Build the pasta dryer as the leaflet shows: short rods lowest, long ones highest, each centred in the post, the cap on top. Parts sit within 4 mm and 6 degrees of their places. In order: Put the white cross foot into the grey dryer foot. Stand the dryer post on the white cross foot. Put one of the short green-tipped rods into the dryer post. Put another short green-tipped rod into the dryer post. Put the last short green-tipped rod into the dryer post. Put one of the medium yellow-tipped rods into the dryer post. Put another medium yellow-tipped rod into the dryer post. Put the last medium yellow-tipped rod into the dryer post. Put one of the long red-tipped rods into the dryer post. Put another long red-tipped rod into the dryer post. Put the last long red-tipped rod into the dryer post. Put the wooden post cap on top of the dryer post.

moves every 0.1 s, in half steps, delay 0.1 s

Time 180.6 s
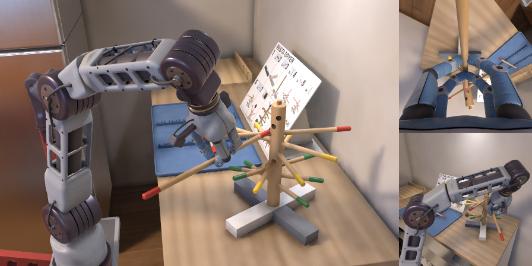C529 R504614432519591536433485573006t519489646i518510645m482504646r482494646e422591463

hold
hold
hold
R502496506
R505494512
R507494515
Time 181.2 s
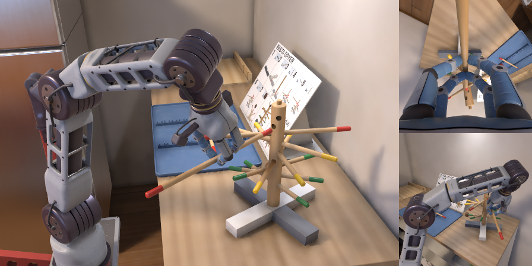C529 R505614433520591536433485573006t519489646i518510645m482504646r482494646e423591464

R509496514
hold
hold
R500500500
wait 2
R504500505497498500500
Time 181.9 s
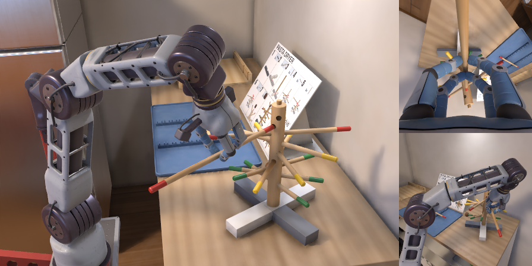C529 R506614436520591536433485573006t519489646i518510645m482504646r482494646e423591464

R506502508
R509502511
R512500511
R513500513
R512500511
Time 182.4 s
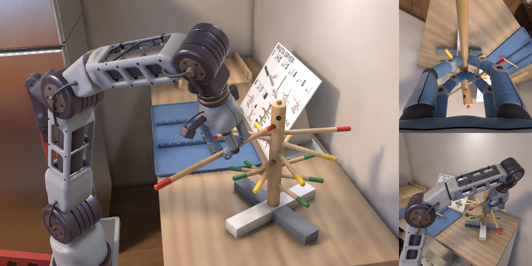C529 R508614438519592535432486572006t519489646i518510645m482504646r482494646e424591465

R505500506
R501500502
hold
hold
R510500510t500513494i500482492m500479489r500521489
R522500521t500511495i500485493m500481490r500519490
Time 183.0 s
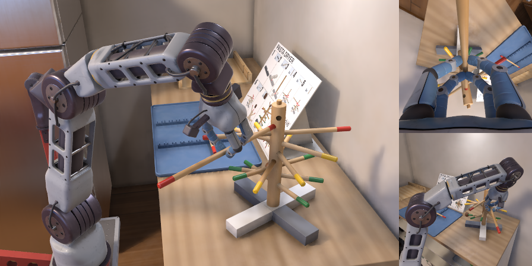C529 R509614439519592535432486572006t519489646i518510645m482504646r482494646e424591465

R535502533t500510496i500487495m500483492r500517492
R546502543t500509496i500488495m500484492r500516492
R551502549t500508497i500489496m500485493r500515493
R551500549m500486493
R550500547501500502500i500490496r500514494
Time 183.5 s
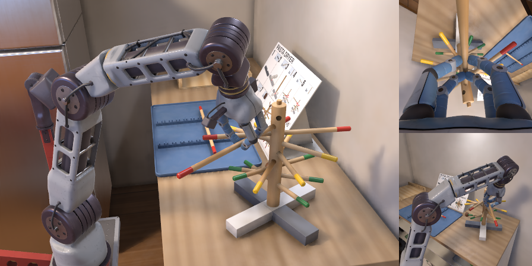C529 R519614448519592535432486572007t519488646i518511646m482505647r482494647e430592466

R548502546t500508497
R539502538m500487494
R527500527t500507497r500514494
R513500513
R504500505i500491497r500513494
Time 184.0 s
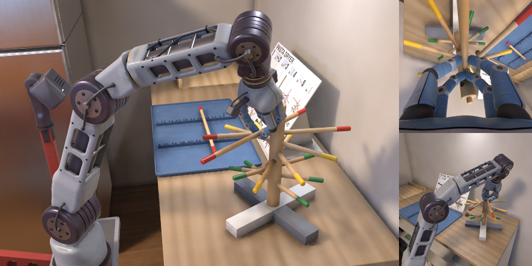C529 R531614459518592535432486572007t519488646i518511646m482505647r482494647e439595467

R500500500
hold
Rt500505498i500493498m500490496r500510496
Rt500502499i500497499m500497499r500503499
R499500498t500499500i500500499m500501500r500499500
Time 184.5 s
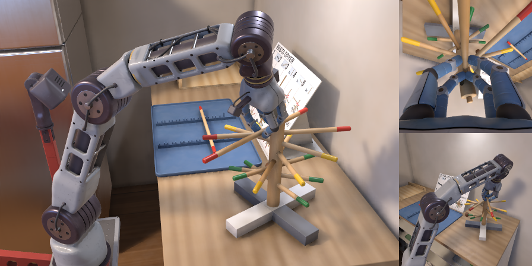C529 R531614459519592536432486572007t519488646i518511646m482505647r482494647e439595467

Ri500501500
R499500498t500499500r500499500
R493500495t500499500i500501500m500501500
R486502486t500497500i500503500m500503500r500497500
R470504470t500494500i500506500m500508499r500493499
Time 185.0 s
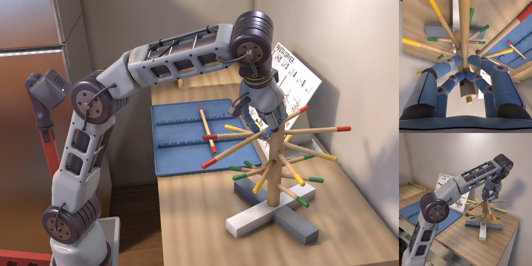C529 R530614459519592536432486572011t519486646i518513646m482507647r482492647e438595467

R459506456t500495500m500510499r500490499
R452506451t500498500i500503500
R453508453r500495500
R464504465t500501500
R479502478
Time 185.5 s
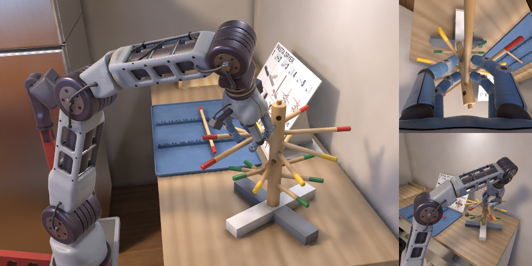C529 R520616448519591536432486572021t519481646i518518646m482517646r482482647e430592466

R491502489
hold
hold
hold
R498500504t500503500i500497500m500497500r500503500
R496500508t500505500i500496500m500496500r500505500
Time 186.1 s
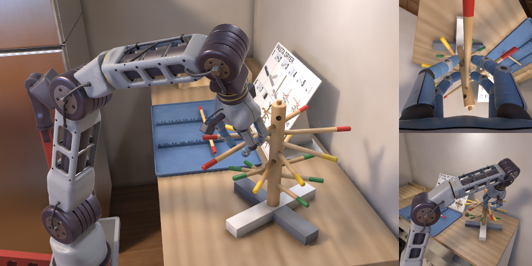C529 R517616445519592536432486572021t519482646i518518646m482517646r482482647e428592465

Ri500496500m500496500
Rt500505500i500495500m500496500r500505500
R500500500t500504500i500495500m500496500r500504500
Rt500501500i500499500m500499500r500502500
R505494503t500503498i500494497m500495498r500506497
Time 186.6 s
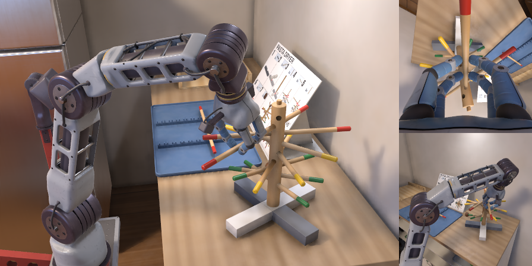C529 R516616446519592536432486572010t519488647i518513647m482512646r482488647e428592466

R515488509t500507497i500489495m500491496r500510496
R525488518t500509496i500487495m500489495r500511495
R534492529i500489495
R541498537t500509497i500488496m500492497r500507497
R539500538
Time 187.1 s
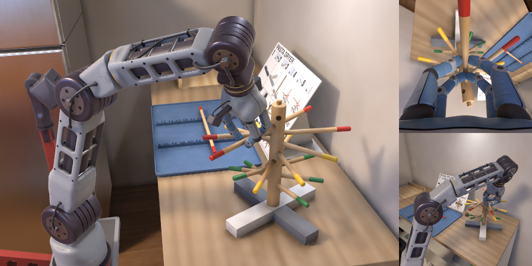C529 R522614450518592535432486572007t519489646i518512646m482507644r482495644e432593466

R530500530
R521500519
R509500508
hold
R500500500
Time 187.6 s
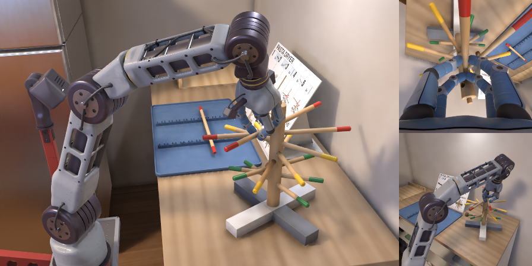C529 R529614457518592535432486572007t519489646i518512646m482506644r482494644e437595466

hold
Rt500506497i500491496m500495498r500505498
R500498500t500502499i500497499m500498499r500502499
Rt500499500i500501500m500501500r500499500
hold
Rt500499500i500501500m500501500r500499500
Rt500499500i500501500m500501500r500499500
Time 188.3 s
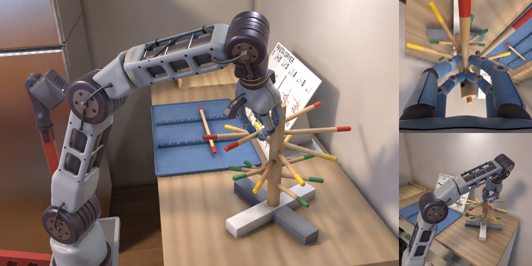C529 R529614457519592536432486572010t519487647i518513647m482508645r482493644e437595466

Rt500497500i500503500m500503500r500497500
Rt500495500i500505500m500506501r500493501
Ri500504500m500507501r500492501
Ri500502500m500507502r500493502
R500498500t500502500i500498500m500502501r500497501
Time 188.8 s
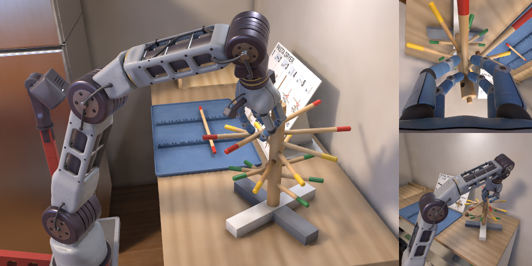C529 R529614457519592536432486572019t519483647i518517647m482513645r482488645e437595466

R497488497t500503499i500496499m500498500r500502500
R495478494497500500500t500507498i500490497m500490497r500509497
R489470499496500498500t500501500i500499500m500501500r500499500
R482468507495502494500t500504499i500495499m500496499r500504499
R474482524488506489500t500498501i500504502m500505502r500496502
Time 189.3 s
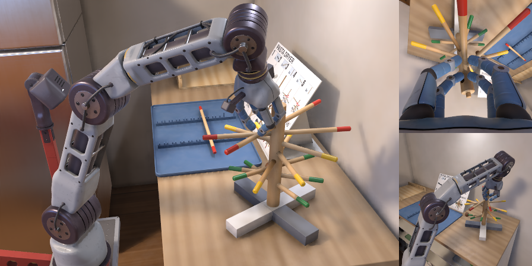C529 R527610456519592534432487573009t519487646i518511645m482510645r482489645e438595466

R466500546482508481500
R459516573477506478500
R457526595474504478500
R464530613476496481500r500499500
R473528618481486487500
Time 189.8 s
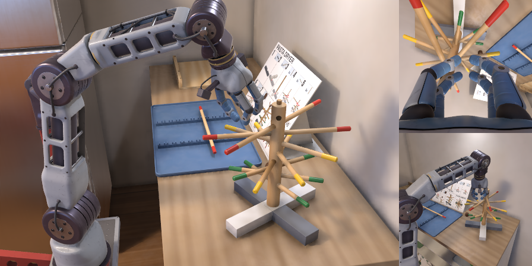C529 R519611471535592517436511576014t519485646i518515647m482515647r482486646e411587479

R480532617487480497500
R482536616491478502500
R482546613494476505500
R480552610498476507500
R481560606500474510500
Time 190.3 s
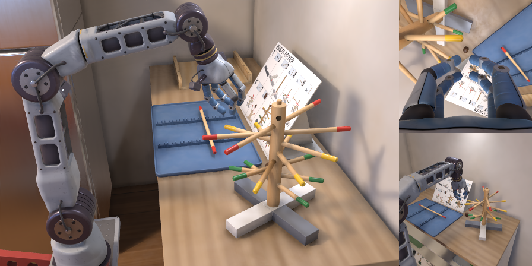C529 R513621502537592512424522562014t519485646i518515647m482515647r482485646e400587481

R480564602503470510500
R481570599507466512500
R480572595510462515500
R483578592512456518500
R483580589517452520500
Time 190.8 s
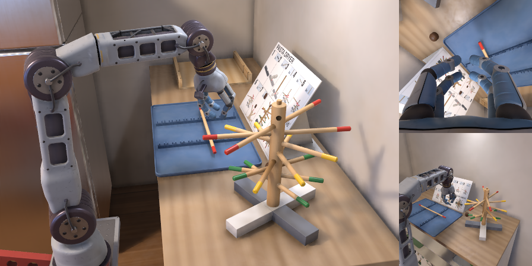C529 R507639530522595523408512537014t519485646i518515647m482515647r482485646e406587483

R485582588516450523500
R486580587516450526500
R488570580513458523500
R489556569510468515500
R492538550506482508500
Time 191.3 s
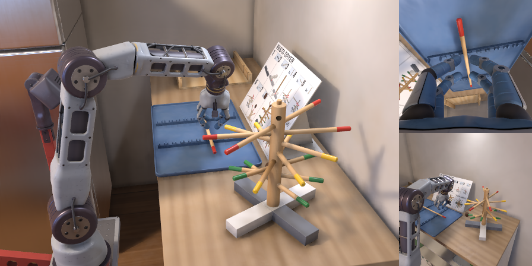C529 R502660554489592537401490495014t519485646i518515647m482515647r482485646e424590492

R497522534504494505500
R498508517
hold
hold
hold
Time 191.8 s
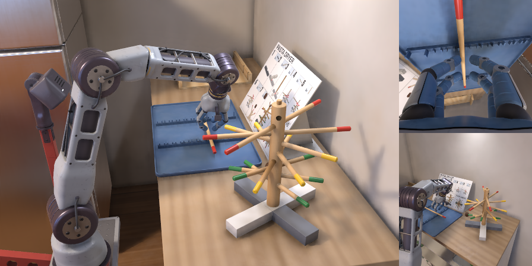C529 R501665562482590539402487487014t519485646i518515647m482515647r482485646e429592496

R499502511
R499506527
R496512545
R493514560501500502500
R492518569
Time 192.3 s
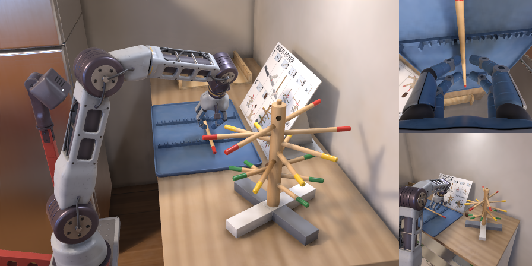C529 R500667569482590539402486487014t519485646i518515647m482515647r482485646e431593499

R492520569501500502500
R493524558
R494526544501500502500
R498528525
R499526511
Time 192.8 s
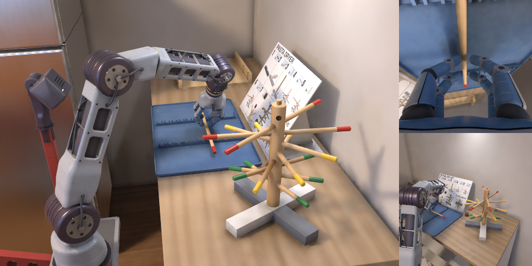C529 R498673584481590539402485486014t519485646i518515647m482515647r482485646e435596506

R500516503
hold
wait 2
Rt500503500i500496500m500496500r500503500
R500500503t500505500i500494500m500495500r500505500
Rm500495500
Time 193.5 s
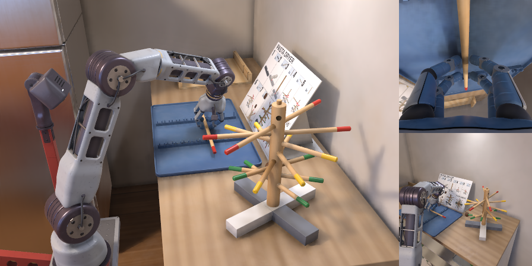C529 R498676585481590540402485486013t519486646i518515647m482515647r482485646e436597508

Rt499500500i500499499m500495500r500505500
Rt500499500i500499499m500495500r500505500
Rm500495500r500505500
Rm500495500r500505500
Rt500508497i500490496m500492496r500508496
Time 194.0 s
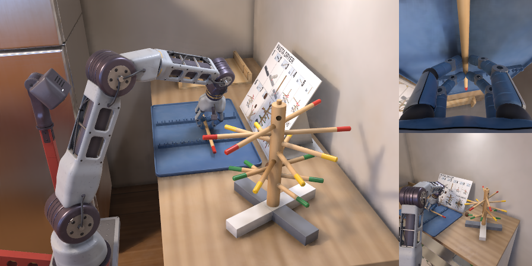C529 R498676586481590540402485486010t519487647i518513647m482507647r482492647e436597508

Rt500514494i500481491m500483490r500516491
Rt500518491i500474487m500477485r500523486
R500494500m500478487r500521487
R500466500r500522487
R500440500
